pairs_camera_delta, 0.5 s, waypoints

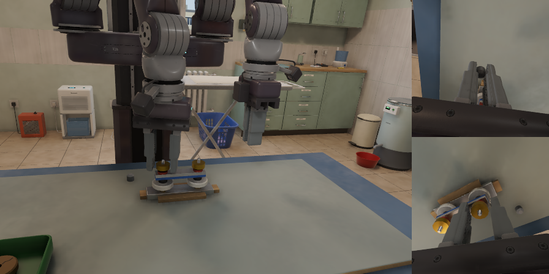R -80 48 528, -7 94 34, -100 -7 0, 32. L 97 1 594, -6 94 34, 27 34 -90, 14. Base. Camera 308, 6 -94 -34

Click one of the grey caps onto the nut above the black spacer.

R: position x=+0 y=-1 z=+0 rotation rx=-2.5 ry=+35.4 rz=+13.1 grip=-11 | L: position x=+0 y=+0 z=+0 grip=-14 | base forward=+0 left=+0 turn_left=+0.0
